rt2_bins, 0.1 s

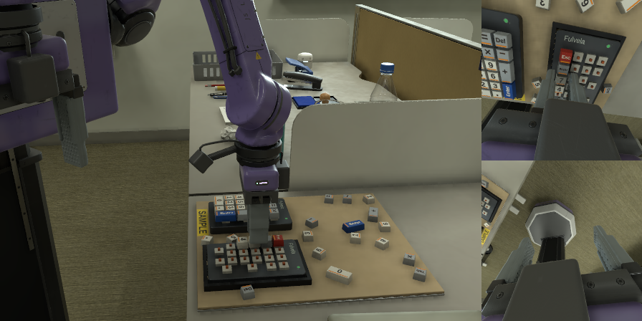R 386 -174 271, 0 0 -100, 0 -100 0, 94. L 442 148 56, 1 0 -100, 64 -77 0, 22. Base. Camera 794 -404 466, -52 75 -40, 82 57 -1

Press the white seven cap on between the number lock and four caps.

0 128 128 128 128 128 128 0 128 128 128 128 128 128 236 128 128 128
